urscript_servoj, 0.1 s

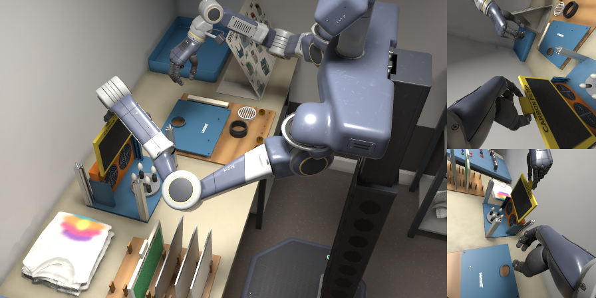R joints 46 64 -55 91 72 -87 -17, 533 -184 1083, 0 0 -100, 66 75 0, 27, tips 15 25 125, 24 67 125, 6 68 125, -10 40 66, -22 39 60. L joints 26 77 -58 64 84 -68 -74, 665 82 1128, 54 -2 -84, 4 100 1, 25, tips 15 -19 124, 15 -73 125, 6 -45 63, -10 -43 56, -22 -41 51. Torso joints 648. Base. Camera 54 992 2055, 20 -67 -72, -96 -28 0
servoj([0.7984, 1.1124, -0.9533, 1.5900, 1.2488, -1.5117, -0.3023]) # right
rq_move(183) # right
set_thumb([0.015, 0.025, 0.125]) # right
set_index([0.024, 0.067, 0.125]) # right
set_middle([0.006, 0.068, 0.125]) # right
set_ring([-0.010, 0.040, 0.066]) # right
set_little([-0.022, 0.039, 0.060]) # right
servoj([0.4484, 1.3520, -1.0125, 1.1234, 1.4615, -1.1945, -1.2872]) # left
rq_move(189) # left
set_thumb([0.015, -0.019, 0.124]) # left
set_index([0.015, -0.073, 0.125]) # left
set_middle([0.006, -0.045, 0.063]) # left
set_ring([-0.010, -0.043, 0.056]) # left
set_little([-0.022, -0.041, 0.051]) # left
set_torso([0.648])
set_base([0.000, 0.000, 0.0000])

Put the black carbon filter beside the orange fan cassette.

servoj([0.7996, 1.1102, -0.9547, 1.5900, 1.2477, -1.5100, -0.3040]) # right
set_little([-0.021, 0.039, 0.060]) # right
servoj([0.4563, 1.3183, -1.0210, 1.1357, 1.4468, -1.1747, -1.2998]) # left
rq_move(230) # left
set_thumb([0.016, -0.034, 0.122]) # left
set_index([0.017, -0.058, 0.122]) # left
set_middle([0.006, -0.045, 0.062]) # left
set_ring([-0.010, -0.043, 0.055]) # left
set_little([-0.021, -0.041, 0.052]) # left
set_base([0.000, 0.000, -0.0003])
